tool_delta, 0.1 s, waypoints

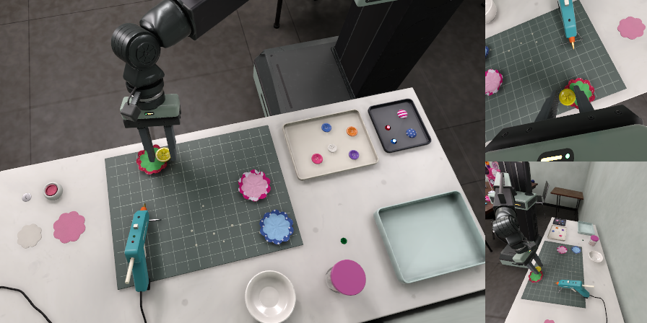R -172 729 308, 4 91 -42, -100 0 -8, 37. Camera 1619, 1 93 37, 100 -1 0

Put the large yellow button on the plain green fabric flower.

R501528509499491501494
